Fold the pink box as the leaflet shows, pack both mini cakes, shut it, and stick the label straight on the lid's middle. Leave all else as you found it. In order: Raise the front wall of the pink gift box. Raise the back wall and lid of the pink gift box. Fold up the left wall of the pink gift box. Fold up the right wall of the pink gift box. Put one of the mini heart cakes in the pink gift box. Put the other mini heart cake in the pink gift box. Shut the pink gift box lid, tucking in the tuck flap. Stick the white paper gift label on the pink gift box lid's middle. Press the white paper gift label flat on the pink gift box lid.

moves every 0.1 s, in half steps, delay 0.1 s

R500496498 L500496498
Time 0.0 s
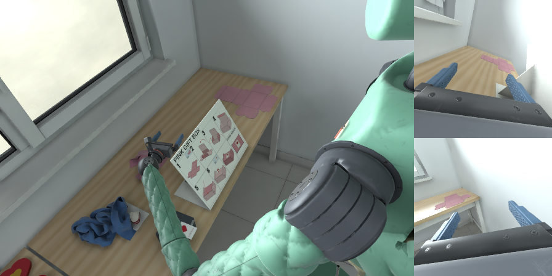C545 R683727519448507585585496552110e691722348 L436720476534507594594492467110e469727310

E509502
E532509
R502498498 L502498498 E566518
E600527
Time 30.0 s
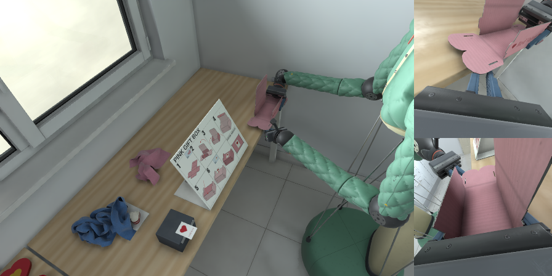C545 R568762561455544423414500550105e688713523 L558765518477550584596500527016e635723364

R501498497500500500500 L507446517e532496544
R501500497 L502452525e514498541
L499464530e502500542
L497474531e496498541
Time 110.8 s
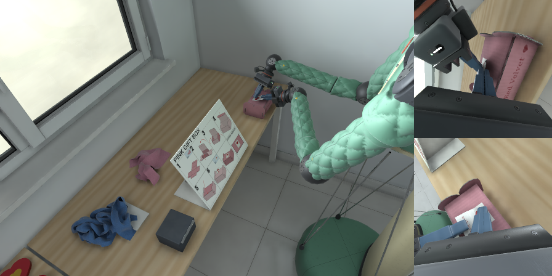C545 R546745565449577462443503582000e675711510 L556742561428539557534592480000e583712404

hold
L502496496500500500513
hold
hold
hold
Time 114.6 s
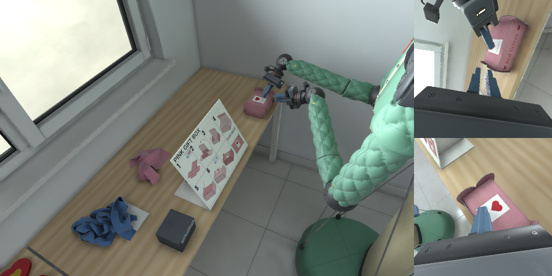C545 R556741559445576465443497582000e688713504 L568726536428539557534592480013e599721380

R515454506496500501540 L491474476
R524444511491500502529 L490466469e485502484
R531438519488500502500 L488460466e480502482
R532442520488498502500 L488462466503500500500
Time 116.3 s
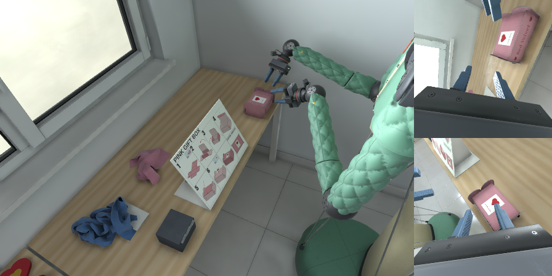C545 R565723565443570457443505582050e691711509 L564716527428539557534592481050e596722372

done
